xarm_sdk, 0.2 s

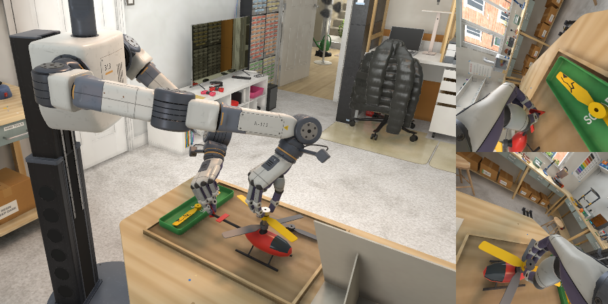R 637 -294 964, 0 -1 -100, -80 -59 1, 18, tips 15 30 124, 24 64 125, 6 62 126, -10 43 56, -22 41 51. L 484 -215 894, 39 -31 -87, 48 87 -10, 0, tips 16 -40 124, 17 -52 126, 6 -45 62, -10 -44 56, -22 -42 51. Base. Camera 669 -1157 1521, -14 90 -42, 99 16 3
right.set_servo_cartesian([637.2, -294.4, 964.1, 179.4, -0.6, -53.6])
right.set_gripper_position(156)
right.move_thumb(14.9, 30.2, 124.1)
right.move_index(24.1, 63.5, 125.3)
right.move_middle(6.1, 62.0, 125.7)
right.move_ring(-9.7, 43.2, 55.7)
right.move_little(-21.9, 41.4, 50.9)
left.set_servo_cartesian([483.9, -215.4, 894.3, -173.2, 29.1, 154.6])
left.set_gripper_position(0)
left.move_thumb(15.5, -40.5, 123.8)
left.move_index(16.9, -52.4, 125.5)
left.move_middle(6.3, -45.2, 62.4)
left.move_ring(-10.1, -43.5, 55.7)
left.move_little(-22.3, -42.0, 50.9)
base.move(0.0, 0.0, 0.0)

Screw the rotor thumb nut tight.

right.set_servo_cartesian([637.1, -294.3, 963.1, 179.6, -0.1, -48.1])
right.set_gripper_position(190)
right.move_thumb(13.9, 27.2, 124.1)
right.move_index(24.1, 66.5, 125.3)
right.move_middle(6.1, 65.0, 125.7)
right.move_ring(-9.8, 43.4, 55.6)
right.move_little(-21.6, 41.4, 50.9)
left.set_servo_cartesian([483.1, -215.2, 893.9, -173.2, 29.0, 154.6])
left.move_thumb(17.4, -51.4, 119.8)
left.move_index(18.3, -40.8, 121.3)
left.move_middle(6.4, -44.8, 62.6)
left.move_ring(-10.2, -43.7, 55.6)
left.move_little(-21.7, -41.5, 50.9)
base.move(0.0, -0.1, 0.0)
